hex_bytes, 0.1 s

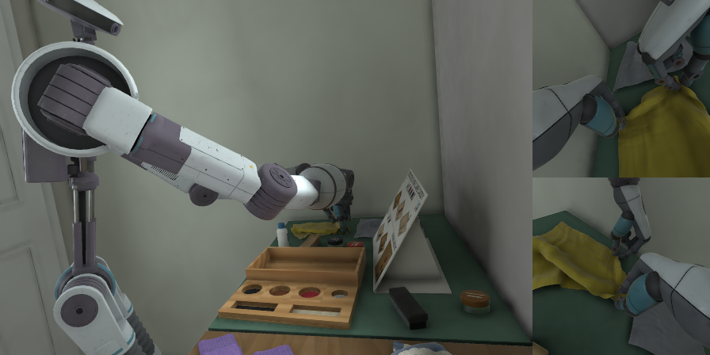R 255 453 1395, 0 100 0, 33 0 94, 0, tips 21 48 152, 25 67 154, 9 56 79. L 245 455 1543, 0 100 0, -100 0 -2, 0, tips 23 -53 151, 24 -74 154, 8 -56 78. Base. Camera 475, -2 15 99, 99 13 0

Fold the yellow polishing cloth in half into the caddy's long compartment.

80180081A800800800FFF8008008008008008008008008008027FE80F800800800FFF800800800800800800800800800800800800
